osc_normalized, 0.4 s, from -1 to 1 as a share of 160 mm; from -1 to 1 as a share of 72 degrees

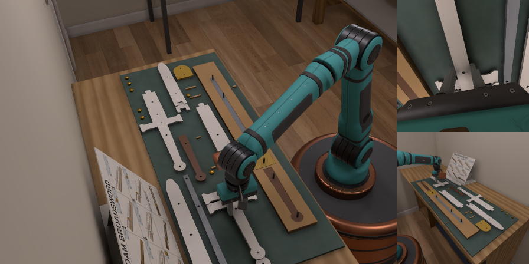R 638 397 36, 0 0 -100, 98 19 0, 33. Base. Camera 812 1183 1167, -7 -71 -70, -99 15 -5

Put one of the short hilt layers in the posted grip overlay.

[-0.097, -0.065, 0.306, -0.002, 0.002, -0.004, 0.56, 0.000, 0.000, 0.000]
